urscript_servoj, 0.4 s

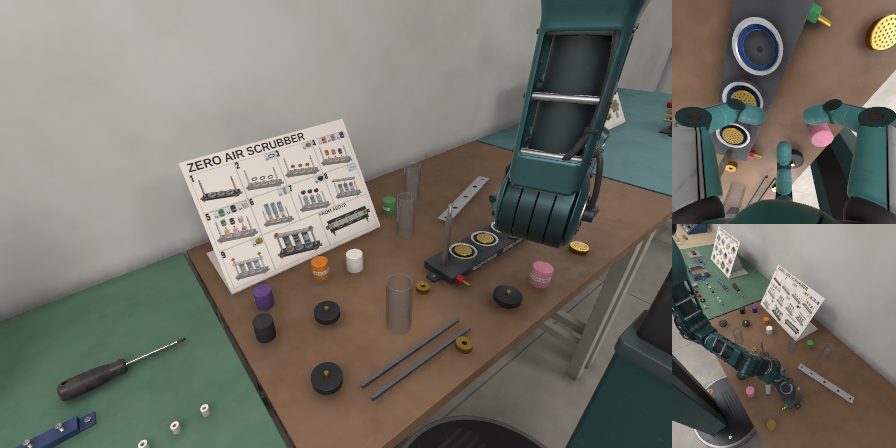R joints 72 -11 109 37 -81 114, 222 -231 877, 1 0 -100, -99 11 -1, 48, tips 0 -32 137, 28 16 137, -28 16 136. Torso joints 811. Base. Camera -113 436 1336, 72 -45 -53, -57 -82 -8
servoj([1.2620, -0.1908, 1.9068, 0.6400, -1.4165, 1.9903])
rq_move(172)
set_thumb([0.000, -0.032, 0.137])
set_index([0.028, 0.016, 0.137])
set_middle([-0.028, 0.016, 0.136])
set_torso([0.811])
set_base([0.000, 0.000, 0.0000])

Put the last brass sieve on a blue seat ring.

servoj([1.4791, -0.1390, 1.8706, 0.6252, -1.4124, 2.0318])
set_thumb([0.000, -0.033, 0.137])
set_index([0.028, 0.017, 0.136])
set_base([0.000, 0.000, 0.0005])
